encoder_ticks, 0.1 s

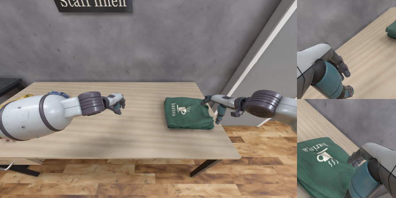R joints 57 87 -49 127 53 -42 38, 596 -383 972, 13 2 -99, 96 27 13, 119, tips 22 -14 152, 30 129 154, 6 130 155. L joints 84 63 -76 134 31 -68 67, 616 178 970, 16 -3 -99, -97 17 -16, 24, tips 21 -36 154, 30 -80 154, 6 -81 154. Torso joints 482. Base. Head 0 43. Camera 198 0 1451, 73 0 -68, 0 -100 0
2698,3042,1494,3494,2651,1572,2478,119,22,-14,152,30,129,154,6,130,155,3008,2769,1183,3569,2402,1271,2815,24,21,-36,154,30,-80,154,6,-81,154,482,0,0,2048,2048,2537

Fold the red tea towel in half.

2699,3042,1494,3494,2650,1571,2479,119,22,-14,152,30,130,154,6,130,155,3008,2770,1183,3569,2403,1272,2814,24,21,-36,154,30,-80,154,6,-81,154,482,-2,28,2047,2048,2536
